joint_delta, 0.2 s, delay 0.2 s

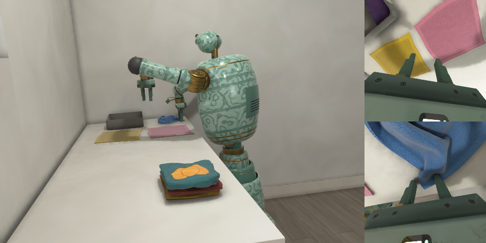R joints 93 34 -98 104 107 -99 55, 488 -151 821, 4 -7 -100, 73 -68 7, 44. L joints 125 38 -105 102 -105 105 -62, 500 173 1012, 0 1 -100, -100 0 0, 47. Torso joints 253. Base. Camera -823 1613 1282, 58 -79 -22, -81 -58 -6

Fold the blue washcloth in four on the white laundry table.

R497501500502491503502500 B500500500
